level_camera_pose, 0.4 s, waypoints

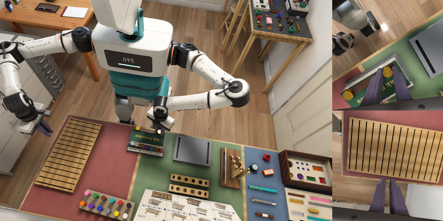R -510 875 397, 0 100 0, -21 0 -98, 10. L 18 945 451, 0 100 0, 83 0 -55, 23. Base. Camera 1032, 5 85 53, 100 -5 0
R373719349500600500479500402010 L505736363500600500583500445023 B500500500

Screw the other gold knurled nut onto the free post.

L505736363500600500556500417033
